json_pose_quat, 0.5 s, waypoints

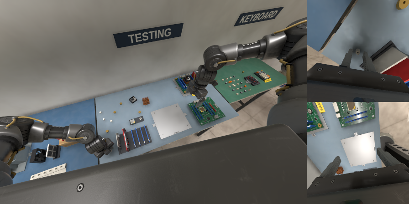R 441 -339 272, 0 0 -100, -99 -13 0, 110. L 287 264 33, 0 0 -100, 61 -79 0, 32. Base. Camera 119 -15 815, 53 -11 -84, -20 -98 0
{"right": {"position": [0.441, -0.339, 0.272], "rotation": [0.001, 0.752, -0.659, 0.001], "gripper": 0.110}, "left": {"position": [0.287, 0.264, 0.033], "rotation": [0.002, -0.946, -0.324, 0.000], "gripper": 0.032}, "base": [0.000, 0.000, 0.000]}

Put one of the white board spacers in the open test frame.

{"left": {"position": [0.287, 0.263, 0.016], "rotation": [-0.004, -0.946, -0.323, -0.001]}}
